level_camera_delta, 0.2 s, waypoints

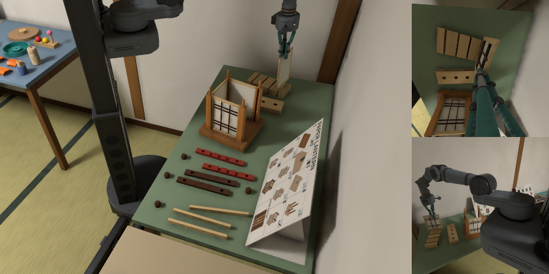R 368 777 1381, 6 100 -3, 91 -4 41, 11. Base. Camera 999, 0 69 73, 100 0 0

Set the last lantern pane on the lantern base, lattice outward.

R480468479502534500489 B500500500
